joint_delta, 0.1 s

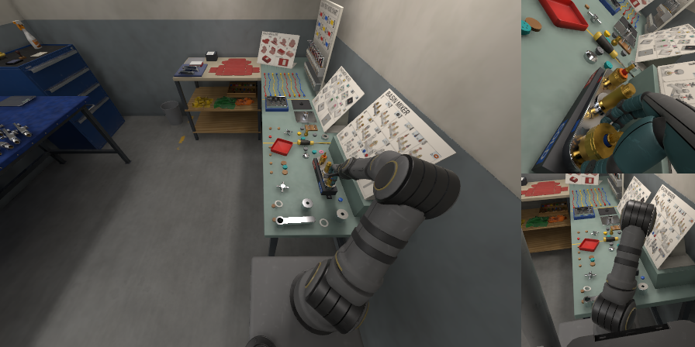R joints 40 30 17 110 8 7 -25, 512 -171 883, -2 -1 -100, 98 -18 -2, 44, tips 13 11 105, 20 67 105, 5 67 106. Torso joints 549. Base. Head 0 50. Camera 17 158 1516, 64 0 -77, 0 -100 0

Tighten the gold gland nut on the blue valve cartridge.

R750622754411464651184501t500499500i500500500 B500500500
